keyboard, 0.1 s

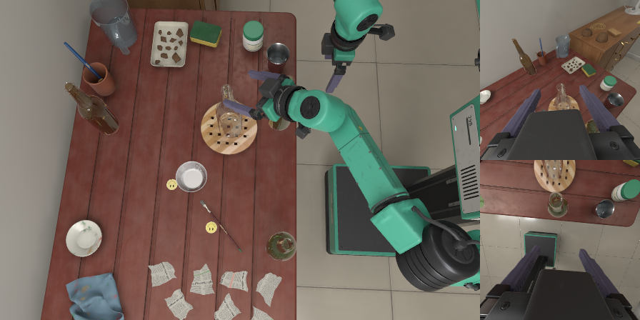R 210 788 430, 0 100 0, 4 0 100, 80. L -4 737 361, -62 61 49, 62 0 79, 80. Camera 1080, -1 97 26, 100 1 0

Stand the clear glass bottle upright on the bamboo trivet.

L> s1
